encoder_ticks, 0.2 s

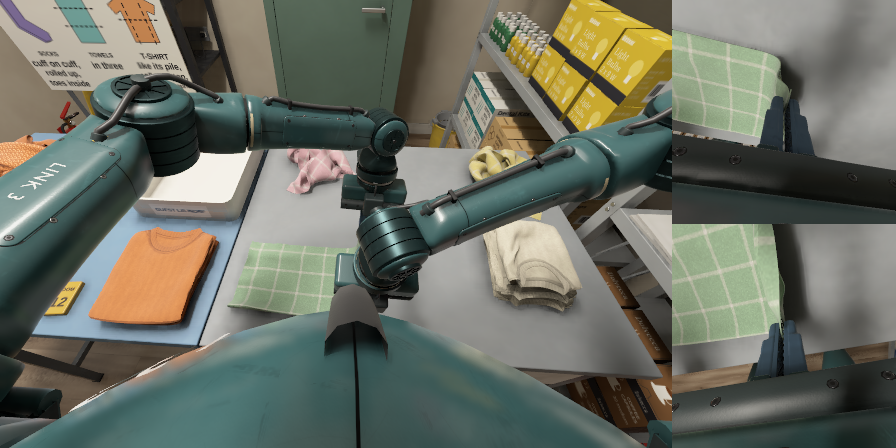R joints 91 21 -110 128 67 -75 113, 307 -36 910, 17 5 -98, -2 -100 -5, 3. L joints 88 1 -105 70 104 -82 -115, 439 -40 908, -21 5 -98, -4 -100 -4, 4. Torso joints 429. Base. Head 3 51. Camera 105 3 1351, 63 3 -78, 5 -100 0
3083,2290,792,3510,2816,1199,3332,3,3048,2058,852,2844,3228,1114,736,4,429,0,0,2048,2082,2630

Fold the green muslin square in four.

3102,2227,834,3472,2875,1167,3340,1,3070,2135,871,2922,3231,1115,733,1,428,0,0,2048,2082,2630
